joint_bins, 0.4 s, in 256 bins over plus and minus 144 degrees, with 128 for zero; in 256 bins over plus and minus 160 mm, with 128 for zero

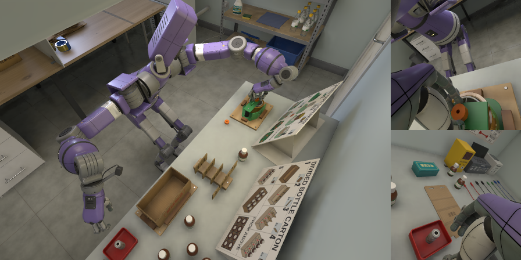R joints 142 95 -77 94 61 -93 45, 419 -620 176, 0 0 -100, 57 -82 0, 40, tips 15 20 125, 23 74 125, 6 74 125, -10 40 66. L joints 144 33 -119 49 137 -115 -138, 550 275 93, 0 0 -100, 90 44 0, 21, tips 12 -29 124, 23 -66 125, 5 -63 125, -11 -43 55. Torso joints 262. Base. Camera 794 -569 935, -38 46 -81, 80 60 -3

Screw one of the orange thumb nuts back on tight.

128 128 128 128 128 128 128 105 128 128 128 128 128 128 128 128 128 128 128 128 131 139 131 139 133 144 159 77 128 132 128 128 126 128 128 124 128 128 129 130 127 128 128 128
